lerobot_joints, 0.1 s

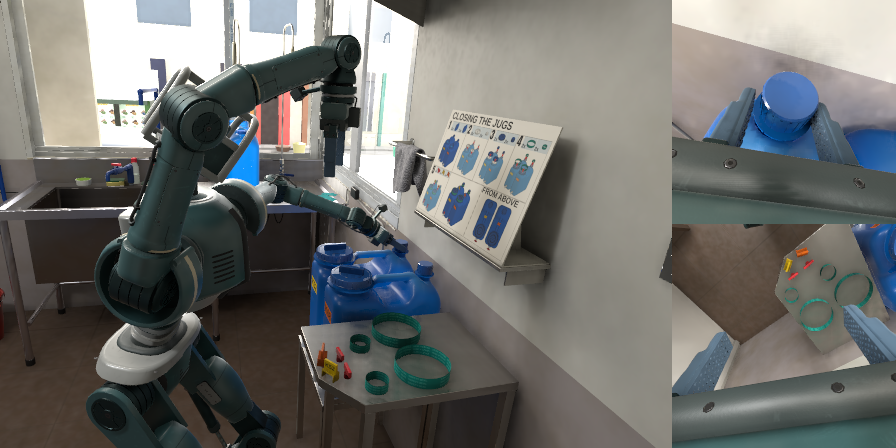R joints 162 1 -127 61 -16 109 -134, 351 -24 1316, 0 0 -100, 0 100 0, 110. L joints 22 89 -39 88 -140 27 59, 516 643 909, 76 37 -54, 44 -90 0, 55. Torso joints 343. Base. Camera 467 -880 1482, -12 94 -32, 99 14 6
{"right_j1.pos": 162.3, "right_j2.pos": 1.5, "right_j3.pos": -127.1, "right_j4.pos": 60.9, "right_j5.pos": -15.7, "right_j6.pos": 108.7, "right_j7.pos": -133.7, "right_grip.pos": 100, "left_j1.pos": 22.1, "left_j2.pos": 88.8, "left_j3.pos": -38.6, "left_j4.pos": 87.6, "left_j5.pos": -139.5, "left_j6.pos": 27.4, "left_j7.pos": 59.1, "left_grip.pos": 50, "t1.pos": 342.6, "forward.pos": 0.0, "left.pos": 0.0, "turn_left.pos": 0.0}

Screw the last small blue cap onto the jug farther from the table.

{"right_j1.pos": 162.4, "right_j2.pos": 1.5, "right_j3.pos": -127.1, "right_j4.pos": 61.0, "right_j5.pos": -15.7, "right_j6.pos": 108.6, "right_j7.pos": -133.7, "right_grip.pos": 100, "left_j1.pos": 24.4, "left_j2.pos": 84.5, "left_j3.pos": -36.5, "left_j4.pos": 87.9, "left_j5.pos": -145.1, "left_j6.pos": 36.6, "left_j7.pos": 63.3, "left_grip.pos": 50, "t1.pos": 342.6, "forward.pos": 0.0, "left.pos": 0.1, "turn_left.pos": 0.0}
